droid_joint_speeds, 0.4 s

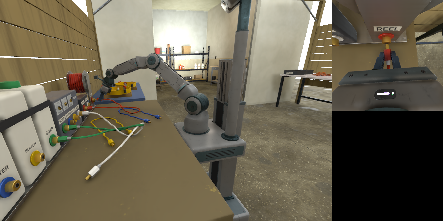R joints 49 46 21 64 -5 40 -39, 678 -427 81, 53 -15 -84, 1 -98 18, 21. Torso joints 409. Base. Camera 410 800 350, -19 -93 -32, -98 21 -3

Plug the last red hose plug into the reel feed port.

[-0.10, 0.12, -0.03, -0.23, -0.02, 0.09, 0.05, 1.00, 0.000, 0.000, 0.000, -0.002]
